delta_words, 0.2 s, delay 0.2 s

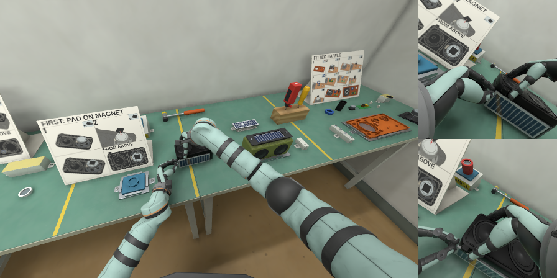R -113 495 442, -32 94 -11, -30 0 95, 80, tips 12 -7 104, 17 86 105, 3 85 106. L -135 518 384, 59 21 78, 80 0 -61, 0, tips 13 -38 103, 18 -48 106, 3 -44 104. Base. Head 2 37. Camera 566, 0 70 71, 100 0 0

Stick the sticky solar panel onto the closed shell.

R down 2 tipaway 0 close 15t504554495i499465502m500479499 L right 5 near 3 tipaway 0 open 1t500502501i499505498m500500500 B500500500
